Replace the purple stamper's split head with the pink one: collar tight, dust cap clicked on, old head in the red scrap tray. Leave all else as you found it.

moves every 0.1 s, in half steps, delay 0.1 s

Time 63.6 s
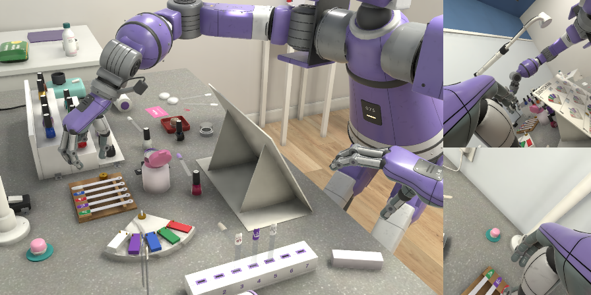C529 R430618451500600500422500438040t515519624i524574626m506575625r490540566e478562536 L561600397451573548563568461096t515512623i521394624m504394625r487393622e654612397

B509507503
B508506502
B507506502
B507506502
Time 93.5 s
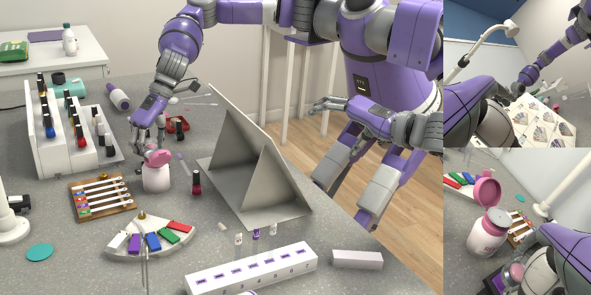C529 R456636495500600501436500423040t515519624i524574626m507575625r490541566e489565584 L562600450455573552559568456096t515512623i521394624m504394625r487393622e655613441

R498500500500500498500t500504499i500498499m500497499
Rt501511498i499495499m500493499r500500497
R500500500t501517496i499492498m500491498
R500500500500508500500t501516496m500493498r500500497
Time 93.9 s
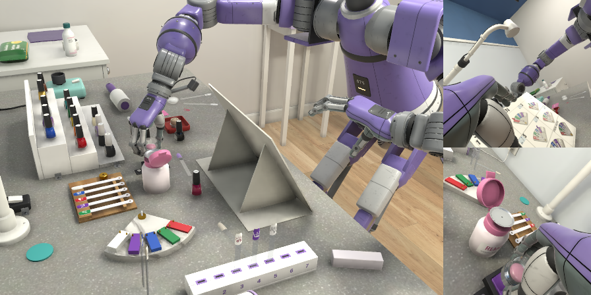C529 R456636495500600500440500420037t516521624i524572625m506573625r490541565e489565584 L562600450455573552559568456096t515512623i521394624m504394625r487393622e655613441

R500500500500532500500t500512498i499493499r500500497
R500500500500558500500
R500500500500580500500r500500497
R500502500500590500500t502513497r500501497e495504444
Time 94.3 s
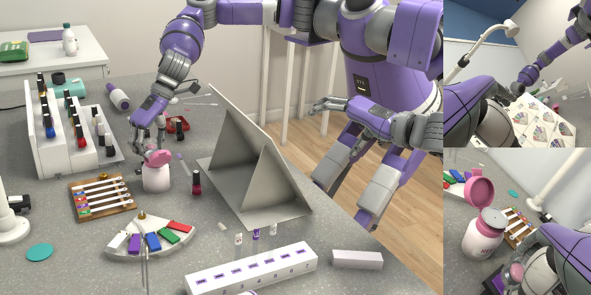C529 R456636495501600500423501436035t515521624i524571625m507572625r490541561e489566582 L562600450455573552559568456096t515512623i521394624m504394625r487393622e655613441

R500502500500598502500t502516496i499492498m499493498
R500500500502598502500t502517496m499492498r500501497
R500500500502596500500i499491498r500501498e505510415
R500500500502596500500t502517496m500492498r500501498
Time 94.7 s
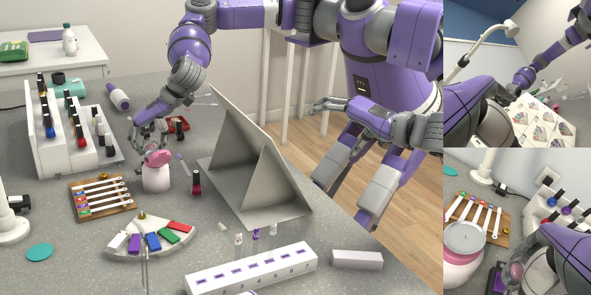C529 R456637495500600499400500500035t515522624i524571625m506572625r490542558e488568568 L562600450455573552559568456096t515512623i521394624m504394625r487393622e655613441

R500500500502598500500r500501499
R500500500502596500500e523518412
R500500500502596500500
R502500500502590500500
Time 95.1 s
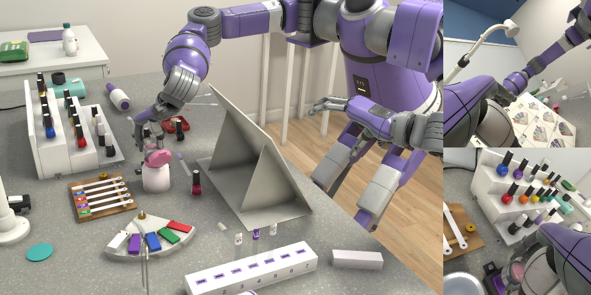C529 R456637495500600500426501567035t514522624i524571625m506572625r490543556e491572550 L562600450455573552559568456096t515512623i521394624m504394625r487393622e655613441

R502502500502574500500
R500500500500552502500t502511498i499494499m500495499
Rt500503500i500499500m500499500
R500500500500490500500t500499500i500501500m500501500
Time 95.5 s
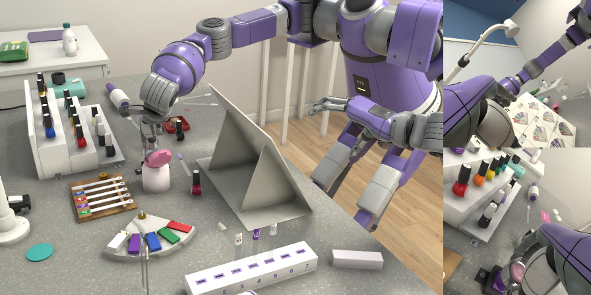C529 R456637495500600500472500596035t514522624i524571625m506572625r490543556e498576535 L562600450455573552559568456096t515512623i521394624m504394625r487393622e655613441

R498500500500446500500t500499500i500501500m500501500e474484550
R498500500500412500500t500499500i500502500m500502500
R500502502500398500500t499498500i500502500m500503500
R500500502500392500500t500496500i500505500m500504500r500499502e468472597
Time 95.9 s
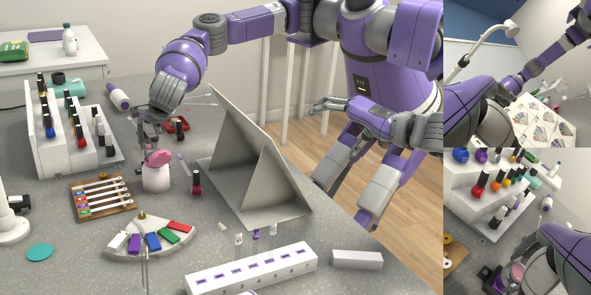C529 R456636495500600500450500587039t515519624i525573625m506574625r490543556e494573544 L562600450455573552559568456096t515512623i521394624m504394625r487393622e655613441

R500500500500392498500t500496500r500498506
R500500500500390498500i499503500m500502500r500497507e484478597
R500498500498394498500t500499500r500498506
R500500500498390498500r500500504e496484593
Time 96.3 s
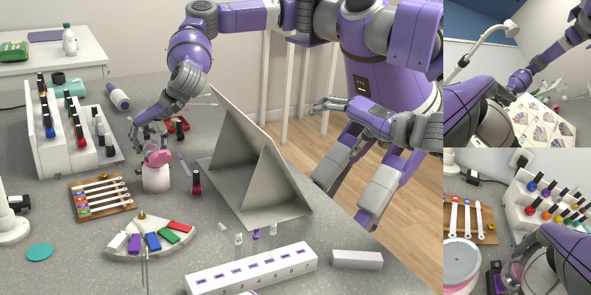C529 R456637495500600501403500524047t515516624i525577626m506578626r490541560e488568564 L562600450455573552559568456096t515512623i521394624m504394625r487393622e655613441

R500502500498392498500r500500503
R498498500498394500500t500504500i500497500m500497500
R496494500496418500500t500505500i500495500m500495500
R496498500498444500500t500505500i500495500m500495500e505490524
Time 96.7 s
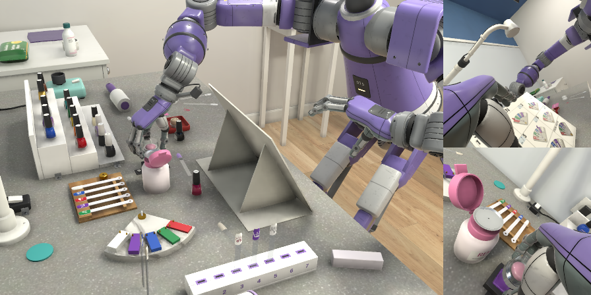C529 R457637495500600501422501438047t515516624i524577626m506578626r490540566e488566581 L562600450455573552559568456096t515512623i521394624m504394625r487393622e655613441

R498500500498472500500t500505500i500495500m500495500
R498500500t500504500i500495500m500495500
R498502500500500498500t501503499i500498499m500498499
Rt501509498i499495499m500496498r500501498
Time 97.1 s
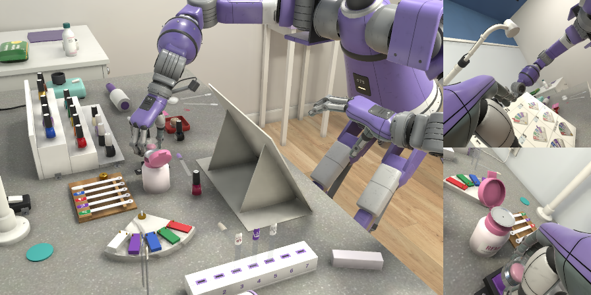C529 R456637495500600500441500419037t515520625i524573626m506573626r490540566e489565584 L562600450455573552559568456096t515512623i521394624m504394625r487393622e655612442

Rt501516496i499493498m500493497r500500497
R500500500500502500500t501517497i499492499r500500497
R500500500500520500500t501517496i499491498m500492498r500500497
R500500500500546500500r500500497
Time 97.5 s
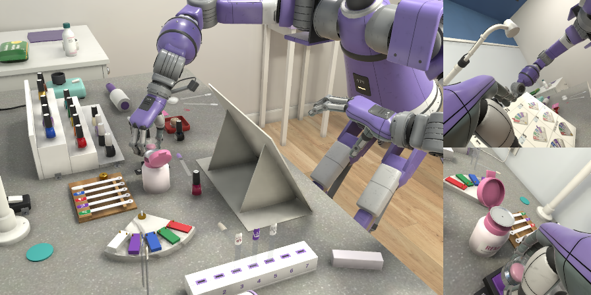C529 R456637495500600500440500420035t515522624i524572625m506572625r490540563e489565584 L562600450455573552559568456096t515512623i521394624m504394625r487393622e655612442

R500500500500570500500m500491498
R500500500500588500500r500501497e494504452
R500500500500594500500
R500500500502596502500
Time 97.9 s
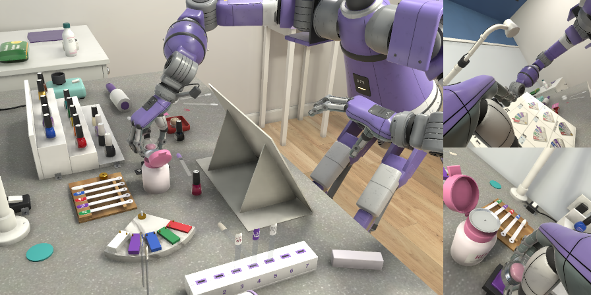C529 R456637495501600500414501449035t515522624i524572625m506572625r490540560e488567578 L562600450455573552559568456096t515512623i521394624m504394625r487393622e655613441

R500500500502598500500r500501498e503506415
R500500500502596500500
R500500500502596500500
R500500500502598500500r500501499e521518411
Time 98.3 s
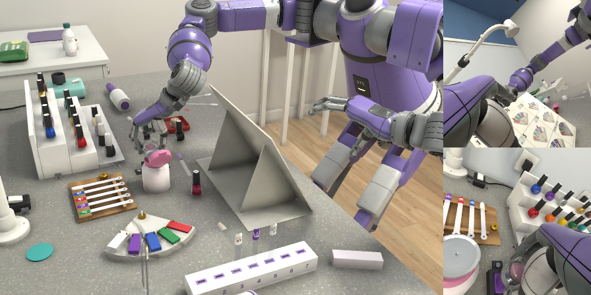C529 R456637495500600499404500526035t515522624i524571625m506571625r490542557e489569562 L562600450455573552559568456096t515512623i521394624m504394625r487393622e655613441

R500500500502598500500
R502500498502596500500
R502502500502584500500
R502500500502566500500t502515497i499492499m500493498
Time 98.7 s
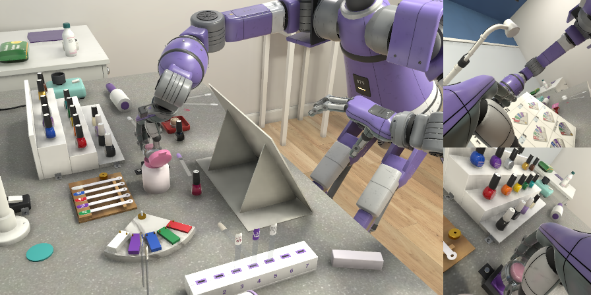C529 R456637495501600500446501584035t515522624i524571625m506571625r490543556e494573543 L562600450455573552559568456096t515512623i521394624m504394625r487393622e655613441

R500500500500538502500t501507499i500497499m500497499
R500500500500510502500t500499500i500501500m500501500
R498500500500468500500e484488530
R498500500500426500500t500498500i500502500m500502500
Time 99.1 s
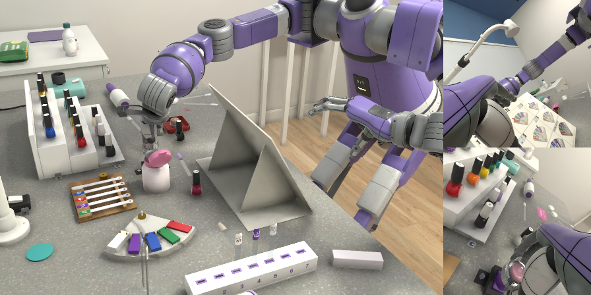C529 R456637495500600500474500597036t515521624i524572625m506572625r490543556e498576534 L562600450455573552559568456096t515512623i521394624m504394625r487393622e655613441

R500500502500404500500t500498500i500502500m500502500
R500500502500394500500t500496500i500504500m500504500e464472597
R500500500500394500500t500496500i500504500m500504500r500498504
R500500500500390498500t500497500r500497506
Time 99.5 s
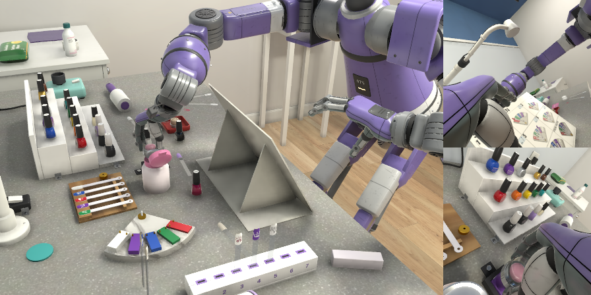C529 R456637495500600500421500561042t515518624i524575625m506575626r490543556e491571551 L562601450455573552559568456096t515512623i521394624m504394625r487393622e655613441

R500498500498390498500t500499500r500497507e486480600
R500500502498390498500r500499506
R500500500498390498500e499490591
R500500500498390498500
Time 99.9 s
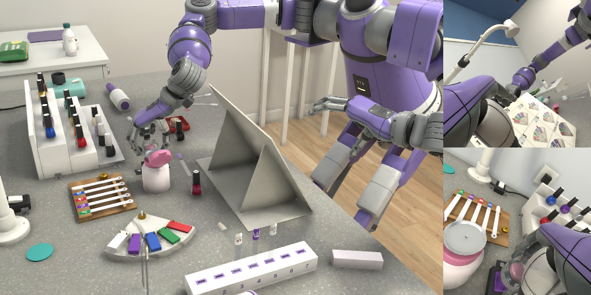C529 R456637495500600501401500483048t515515624i524578625m506578626r490540564e488567572 L562600450455573552559568456096t515512623i521394624m504394625r487393622e655613441

R498498500498406500500t500505500i500495500m500495500e504492550
R496496500498430500500r500500501
R496498499498458500500t500505500i500495500m500495500
Rt500504500i500495500m500499500
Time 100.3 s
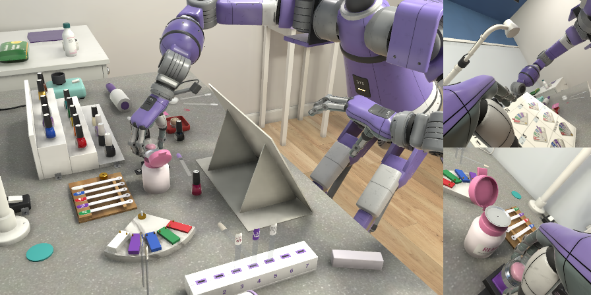C529 R456637495500600501435501424041t515518624i524574625m506575626r490540566e489565583 L562600450455573552559568456096t515512623i521394624m504394625r487393622e655613441

Rt500500501
R500500500500500498500t500505500i499498500m500496499r500500499
Rt501512498i499495499m500493498r500500497
hold
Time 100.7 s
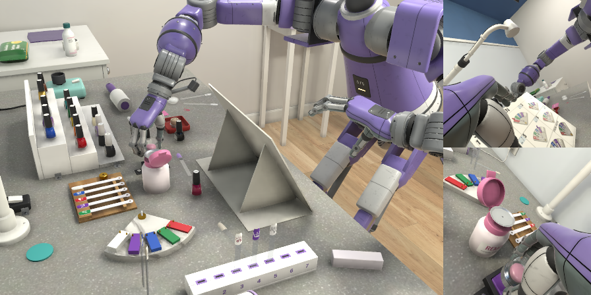C529 R456637495500600500440500420038t515519625i524572626m506574626r490540566e489565584 L562600450455573552559568456096t515512623i521394624m504394625r487393622e655613441

Rt501513497i499493498m500492498r500500497
R500500500500514500500t501513497i499492498r500500497
R500500500500540500500
R500500500500566500500t501514497i499493499r500500497e497498474
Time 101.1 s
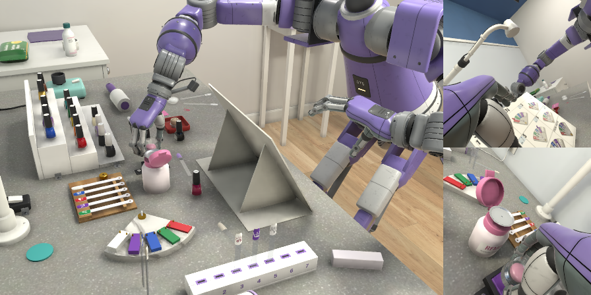C529 R456637495501600500437501422035t515521624i524571625m506572625r490540562e489566584 L562600450455573552559568456096t515512623i521394624m504394625r487393622e655613441

R500500500500584500500t501515497m500492498r500501497
R500500500500594502500t501517496i499492498m500491497
R500500500502598502500t502518496i499491498m500490497r500501498e499510424
R500500500502596500500r500501498
